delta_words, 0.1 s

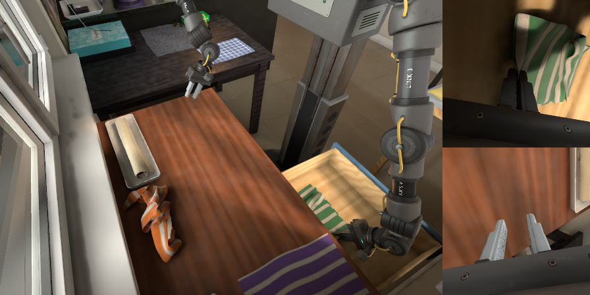R -144 695 916, -46 85 -27, -75 -53 -40, 30. L 434 922 353, -44 82 37, -38 -55 74, 3. Camera 1606, -1 76 65, 100 1 0

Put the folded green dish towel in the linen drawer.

R right 0 L up 1 tipright 1 open 11
